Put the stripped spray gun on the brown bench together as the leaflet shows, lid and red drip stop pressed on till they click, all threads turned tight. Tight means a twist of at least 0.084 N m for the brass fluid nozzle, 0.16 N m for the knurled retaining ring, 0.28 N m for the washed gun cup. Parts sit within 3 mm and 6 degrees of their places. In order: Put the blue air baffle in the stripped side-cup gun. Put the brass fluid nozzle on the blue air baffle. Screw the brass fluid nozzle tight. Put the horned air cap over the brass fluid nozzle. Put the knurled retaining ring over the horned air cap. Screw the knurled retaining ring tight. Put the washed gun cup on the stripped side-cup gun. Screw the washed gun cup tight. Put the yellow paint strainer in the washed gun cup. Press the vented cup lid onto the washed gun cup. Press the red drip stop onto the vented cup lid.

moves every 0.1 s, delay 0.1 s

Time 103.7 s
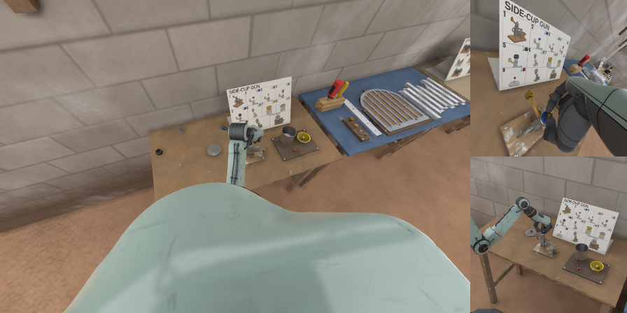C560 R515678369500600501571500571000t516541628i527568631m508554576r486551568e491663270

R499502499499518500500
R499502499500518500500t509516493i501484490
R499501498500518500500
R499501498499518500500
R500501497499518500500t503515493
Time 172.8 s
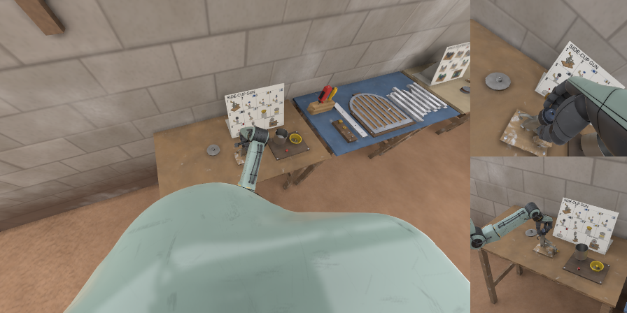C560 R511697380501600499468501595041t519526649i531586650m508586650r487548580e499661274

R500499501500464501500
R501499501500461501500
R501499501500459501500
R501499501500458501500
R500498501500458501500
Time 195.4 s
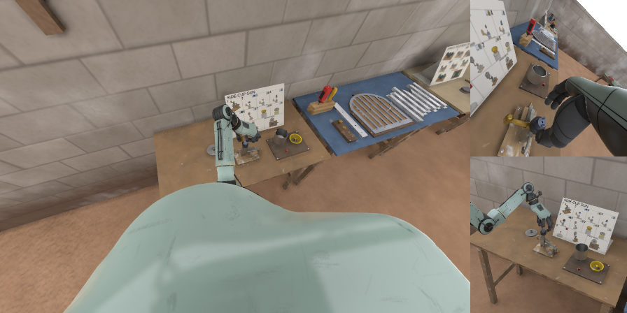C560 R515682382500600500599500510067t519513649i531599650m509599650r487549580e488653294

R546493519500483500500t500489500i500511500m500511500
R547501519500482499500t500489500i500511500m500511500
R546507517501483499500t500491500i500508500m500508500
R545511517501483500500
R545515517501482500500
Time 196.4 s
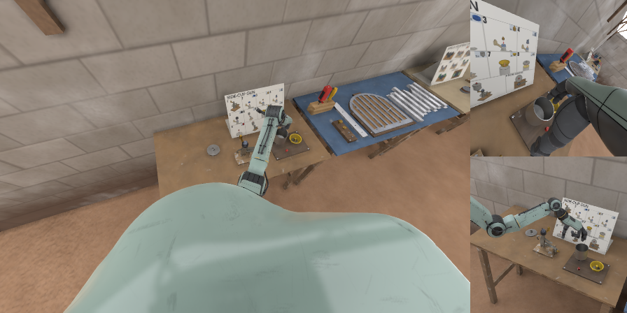C560 R564692401499600498572502570102t519495649i531616650m509616650r487549580e514645300

R529515511502489499500
R521511508501492500500
R511506504501495500500
hold
hold
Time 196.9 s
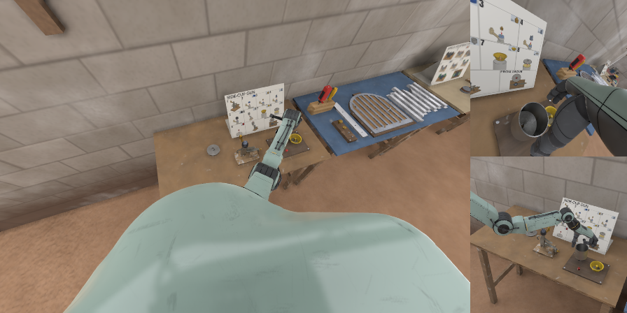C561 R577697405500600499559501581102t519495649i531616650m509616650r487549580e521640303

hold
hold
hold
R495505504
R491510507
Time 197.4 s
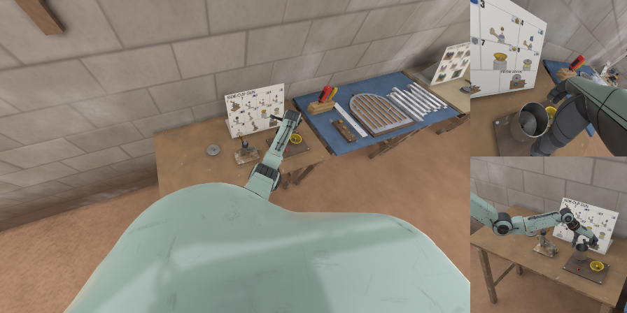C560 R576698406500600500559500581102t519495649i531616650m509616650r487549580e521640303

R492515506
R495519504
R497519502
R499516501
R500512500
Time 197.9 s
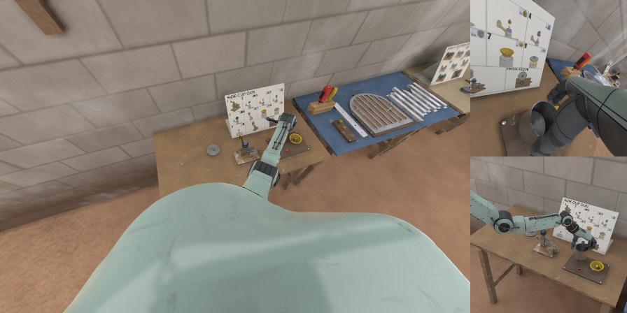C560 R573707408500600499559501581102t519495649i531616650m509616650r487549580e520639305

R500507500
R500503500
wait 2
Ri500498500m500499500
Rt501503500i500495500m500495500
Ri500495500
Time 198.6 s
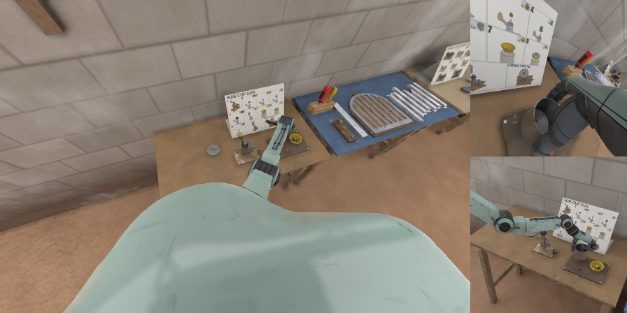C560 R573710408500600500559500581101t519495649i531615650m509616650r487549580e521639305

R499500500i500495500m500495500
Rt500503500i500495500m500495500
Ri500495500m500495500
Rt500503500i500495500m500495500
Rt500502499i500495500m500495500
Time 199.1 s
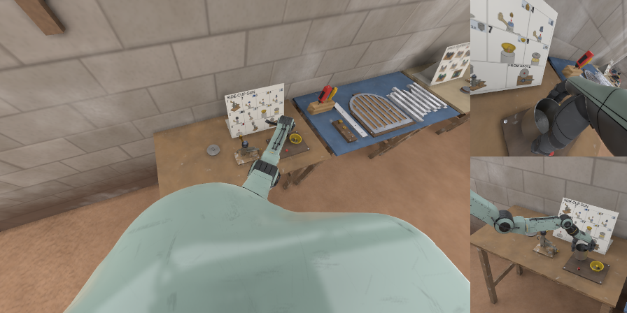C560 R573710408500600500559500581086t520501649i530606650m508606650r487549580e520639305

Rt500502499i500495500m500495500
Rt500503500i500495500m500495500
Rt500506500i500495500m500495500
Rt500502500i500499500m500499500
Rt500509500i500497500m500497499r500500499
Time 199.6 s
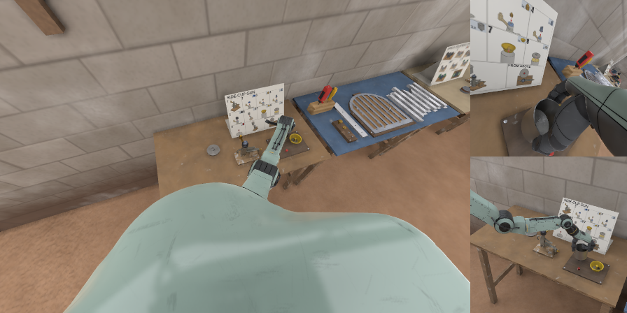C560 R573710408500600500559500581079t520503648i531601650m508602650r487549580e520639305

Rt500516501i500494500m500494499r500500496
Rt500520500i499491500m500491498
Rr500500496
Rt501520499i499490499m499489498r500500497
Rr500500497
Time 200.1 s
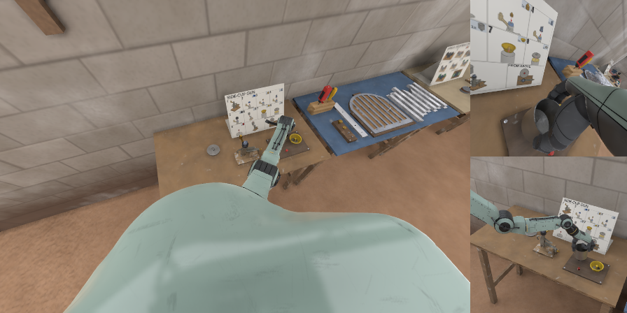C560 R573710408500600500559500581076t519505649i531600650m508602650r487549575e521639305

Rr500500497
R500498500m500490499r500501497
R500490500
R500482500500499500500r500501497
R498480500500495500500
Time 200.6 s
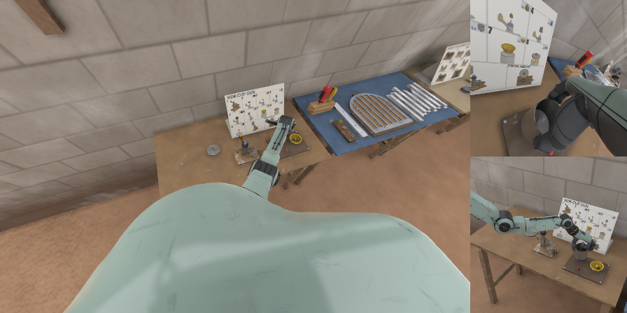C561 R573707408500600500559500581076t520505649i531600650m508601650r487550571e520639304

R496482499500489500500
R492483499500485500500r500501498
R489483499500483500500
R486484499500482500500
R484484499500482501500
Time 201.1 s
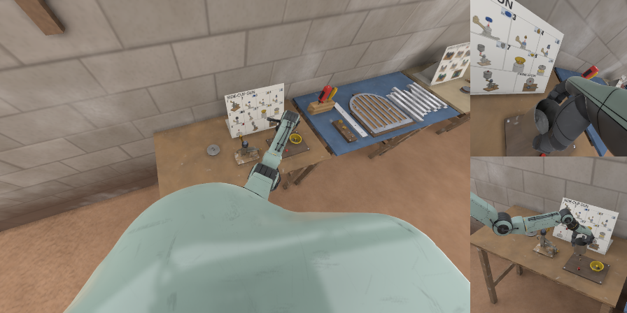C560 R569698408501600500537500593076t520505649i531600650m508601650r487551567e521641302

R483485499500482501500
R482485499500482501500
R481486499499482501500
R481486499499482500500
R481488499500482501500
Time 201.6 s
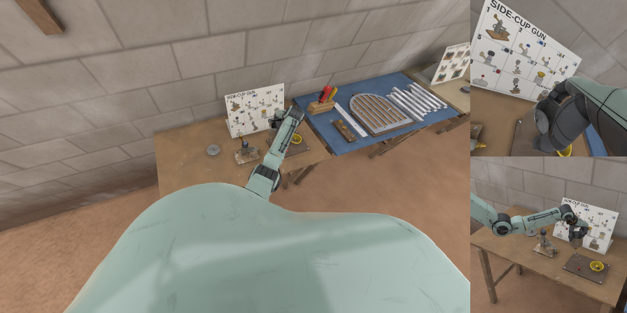C560 R559690407501600500503500600076t520505649i531600650m508601650r487551567e521641302

R480488499500482501500
R480488499500483501500
R480489499499483501500
R479490499499482501500
R479489499500482501500
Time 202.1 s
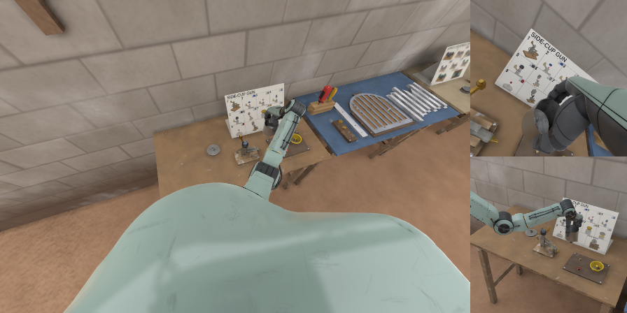C560 R548683407501600500469500595076t520505649i531600650m508601650r487551567e522638305

R480490499500482500500
R480490499499482500500
R479490499499482501500
R478491499500482501500
R479491499500483501500
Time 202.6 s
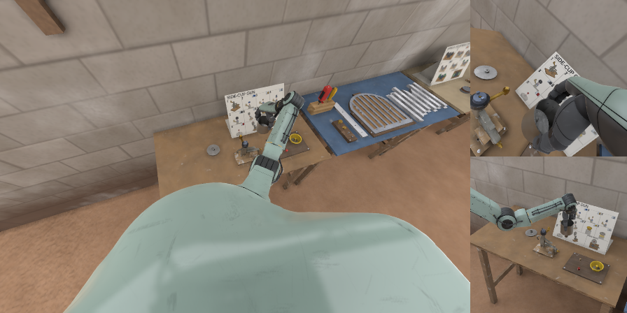C560 R536678407500600500438500579076t520505649i531600650m508601650r487551567e521634310

R479491499499483500500
R479491499499482500500
R479491499500482501500
R480491499500483501500
R479491499499483500500
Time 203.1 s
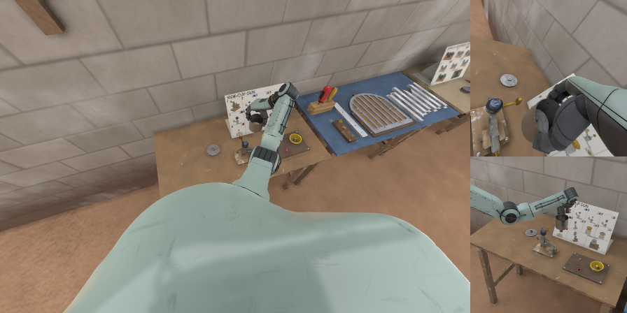C560 R525674406500600500415500553076t520505649i531600650m508601650r487551567e520628317

R479491498499482500500
R478491498500482500500
R478491499500482500500
R479491499499483501500
R480491499499484501500
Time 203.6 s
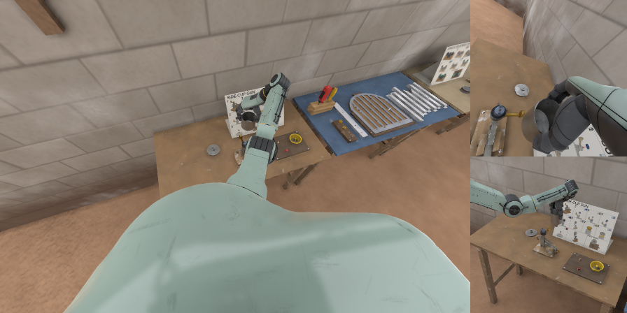C560 R513669406500600500402500521076t520505649i531600650m508601650r487551567e516620324

R482492499500485500500
R485493499500488500500
R490494499500491500500
R494497499
Rt500519500r500501500
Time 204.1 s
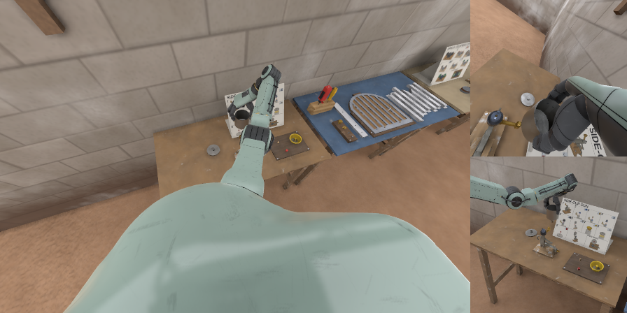C560 R505665406500600500400500497076t520505649i531600650m508601650r487551567e512615329

hold
hold
hold
R501501494
R501502487
